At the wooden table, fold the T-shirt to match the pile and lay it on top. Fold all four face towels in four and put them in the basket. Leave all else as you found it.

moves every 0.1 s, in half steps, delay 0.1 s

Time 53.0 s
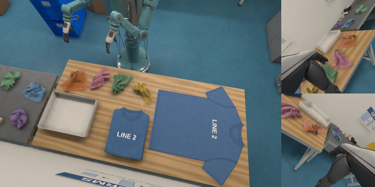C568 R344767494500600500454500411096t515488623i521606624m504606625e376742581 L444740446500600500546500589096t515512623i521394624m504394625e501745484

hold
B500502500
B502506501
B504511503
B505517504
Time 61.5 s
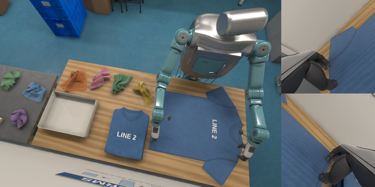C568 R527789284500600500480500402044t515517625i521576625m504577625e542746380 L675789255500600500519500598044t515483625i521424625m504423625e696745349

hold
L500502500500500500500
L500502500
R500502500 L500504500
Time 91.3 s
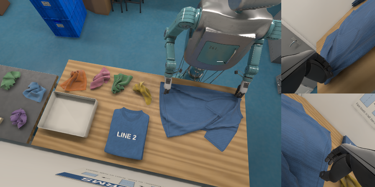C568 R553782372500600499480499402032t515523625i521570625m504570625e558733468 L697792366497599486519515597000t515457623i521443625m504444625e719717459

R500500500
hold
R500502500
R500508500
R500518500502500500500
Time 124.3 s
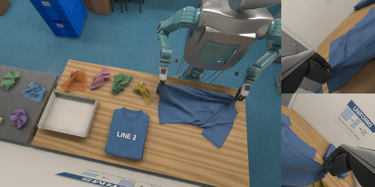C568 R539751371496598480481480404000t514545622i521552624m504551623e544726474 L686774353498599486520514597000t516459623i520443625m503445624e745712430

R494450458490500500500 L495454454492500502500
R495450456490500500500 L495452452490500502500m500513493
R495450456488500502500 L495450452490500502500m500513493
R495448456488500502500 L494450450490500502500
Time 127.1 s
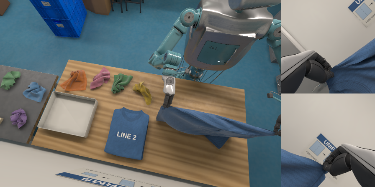C568 R532674306488579440485439422000t514545623i521551624m504551623e527710393 L677700278490585449517552584000t517458623i521443626m505445625e731707368

R491456457492500502500 L493456454492500502500
R491456457492500502500 L491458455492500502500
R492458459492500502500 L491458455492500502500
R491458457492500502500 L491460455492500502500
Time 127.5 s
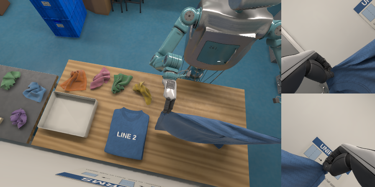C568 R531664296488576436486435425000t514545623i521551624m504551623e529702385 L675691267490583445517556581000t517458623i521443626m505445625e726703360

R491460457490500502500 L491460455492500502500
R491460457490500502500 L491462455492500502500
R491460457492500502500 L489462455490500502500
R491462457492500502500 L491462455490500502500
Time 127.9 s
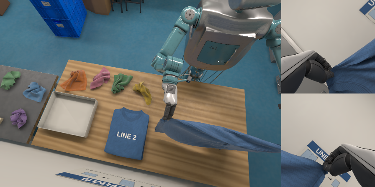C568 R529655286487572432486431429000t514545623i521551624m504551623e531695379 L673682257489580441516561578000t517458623i521443626m505445625e720699353

R491462457490500502500 L491462455492500502500
R491462455490500502500 L491464455492500502500
R489462455492500502500 L491466455490500502500
R491464455492500502500 L491466457490498502500
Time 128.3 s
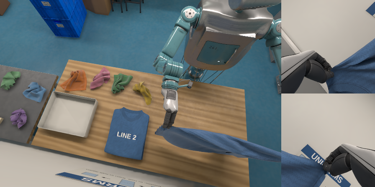C568 R527647277486568428487427433000t514545623i521551624m504551623e533687374 L671674247488576436515565574000t517458623i521442626m505445625e713693348

R491466457490500502500 L492466459492498502500
R492470461492500502500 L492470461492500502500
R493474465492500502500 L493474467
R495480473 L495482474494500501500
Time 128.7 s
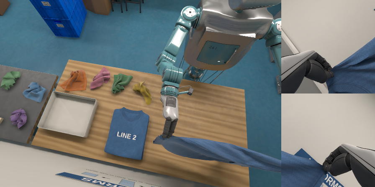C568 R525640267486564425488423437000t514545622i521551624m504552623e536678370 L669667238487572432514569571000t517458623i521442626m505445625e707687344

R497486482496502499500 L495486483
R498492492
R500496498498500500500 L500496498
hold
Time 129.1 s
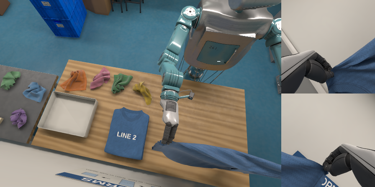C568 R524637263485562423488422439000t514545622i521551624m505552623e538674369 L668664234486570430514571569000t517458623i521442626m505445625e704684342

hold
hold
hold
R498500502
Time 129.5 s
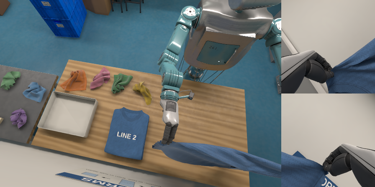C568 R524637263485562423488421439000t514545622i521551624m505552623e538674369 L668664234486570430514571569000t517458623i521442626m505445625e704684342

hold
hold
hold
hold
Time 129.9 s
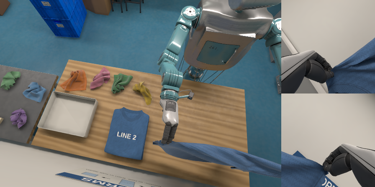C568 R524637263485562423488421439000t514545622i521551624m505552623e538674369 L668664234486570430514571569000t517458623i521442626m505445625e704684342

hold
hold
hold
hold
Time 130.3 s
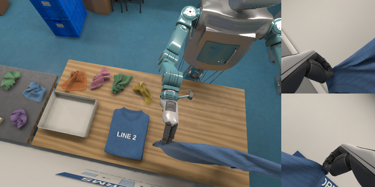C568 R524637263485562423488421439000t514545622i521551624m505552623e538674369 L668664234486570430514571569000t517458623i521442626m505445625e704684342

hold
hold
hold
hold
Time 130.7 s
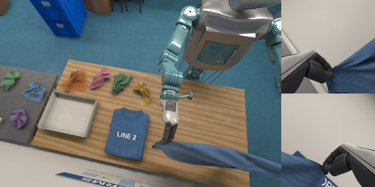C568 R524637263485562423488421439000t514545622i521551624m505552623e538674369 L668664234486570430514571569000t517458623i521442626m505445625e704684342

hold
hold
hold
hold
